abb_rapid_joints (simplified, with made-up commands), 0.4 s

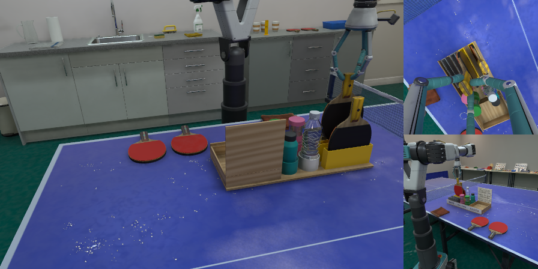R joints 95 17 -96 54 -84 88 -65, 668 -48 306, 0 0 -100, 20 -98 0, 21, tips 0 -23 199, 3 2 194, -21 12 199. Torso joints 452. Base. Camera 1212 -918 576, -78 45 -44, 52 85 -4
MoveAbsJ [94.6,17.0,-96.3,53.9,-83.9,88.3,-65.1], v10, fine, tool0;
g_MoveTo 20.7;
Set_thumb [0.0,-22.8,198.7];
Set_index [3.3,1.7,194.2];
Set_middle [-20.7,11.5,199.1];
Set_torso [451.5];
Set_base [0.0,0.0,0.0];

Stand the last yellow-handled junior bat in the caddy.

MoveAbsJ [93.9,17.0,-96.5,54.0,-84.2,87.5,-65.0], v20, fine, tool0;
g_MoveTo 5.5;
Set_thumb [-1.0,1.6,191.4];
Set_index [-1.3,-2.8,191.9];
Set_middle [7.0,-16.6,184.1];
